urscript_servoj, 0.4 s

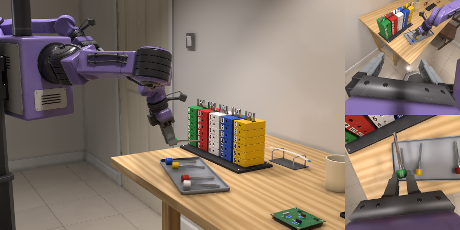R joints 116 81 46 136 -96 -83 -71, 415 -308 92, 32 -11 -94, -41 -91 -4, 23. L joints 136 66 67 137 104 48 -15, 389 54 342, 28 -70 -66, -93 -36 -2, 94. Torso joints 754. Camera -651 -1411 484, 68 70 -19, 72 -70 0
servoj([2.0255, 1.4197, 0.8113, 2.3695, -1.6800, -1.4510, -1.2404]) # right
rq_move(191) # right
servoj([2.3697, 1.1483, 1.1626, 2.3913, 1.8204, 0.8407, -0.2634]) # left
rq_move(0) # left
set_torso([0.754])

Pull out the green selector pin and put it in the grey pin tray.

servoj([2.0053, 1.8335, 0.7785, 2.4155, -1.7725, -1.5443, -1.4447]) # right
rq_move(254) # right
servoj([2.3701, 1.1482, 1.1620, 2.3910, 1.8192, 0.8416, -0.2630]) # left
